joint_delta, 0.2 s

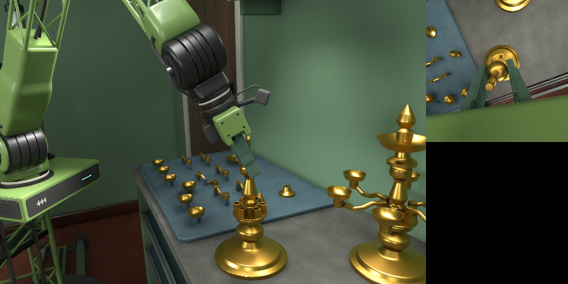R joints 17 31 109 38 28 -79, 842 -169 947, 36 19 -91, 49 -87 1, 35. Torso joints 538. Base. Camera 963 -765 1170, -30 92 -25, 95 30 -5

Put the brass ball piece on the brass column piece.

R499501497490504510515 B500500500
